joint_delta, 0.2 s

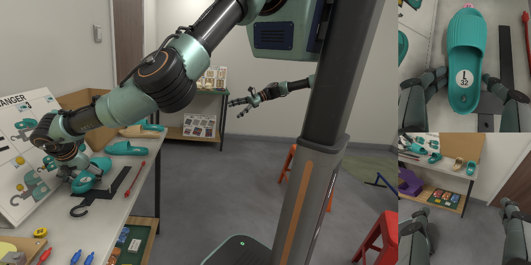R joints -33 47 106 110 -34 -8, 397 -276 144, 57 66 -49, 81 -56 20, 126, tips 0 -75 146, 12 74 147, -12 74 147. L joints -2 46 57 87 -61 0, 414 523 23, 34 -38 -86, -75 -66 0, 66, tips 0 42 146, 12 -42 148, -12 -41 147. Torso joints 804. Base. Camera -252 760 430, 61 -71 -34, -74 -67 7

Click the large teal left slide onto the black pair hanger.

L500500499501500499504t500503500i500499499m500498500 B500500500
